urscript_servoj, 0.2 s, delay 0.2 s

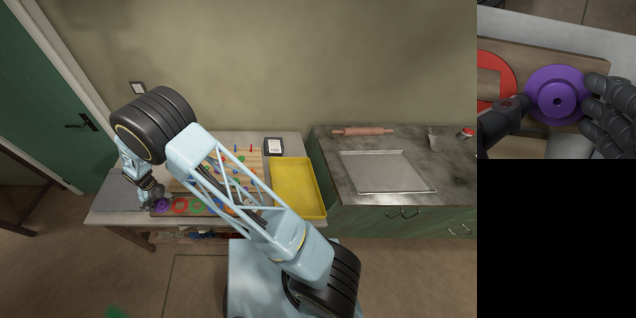R joints -58 51 1 96 -1 33 -37, 418 605 56, -1 0 -100, -12 99 0, 56, tips 0 -40 175, 30 38 178, 0 39 178, -30 39 178. Torso joints 629. Base. Camera 16 204 924, 62 0 -78, 0 -100 0
servoj([-1.0207, 0.8975, 0.0181, 1.6722, -0.0100, 0.5728, -0.6466])
rq_move(162)
set_thumb([0.000, -0.040, 0.175])
set_index([0.030, 0.038, 0.178])
set_middle([0.000, 0.039, 0.178])
set_ring([-0.030, 0.039, 0.178])
set_torso([0.629])
set_base([0.000, 0.000, 0.0000])

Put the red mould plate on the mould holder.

servoj([-0.9607, 0.8813, 0.0001, 1.6026, 0.0109, 0.6567, -0.6176])
rq_move(161)
set_thumb([0.000, -0.041, 0.175])
set_base([0.000, 0.000, 0.0002])
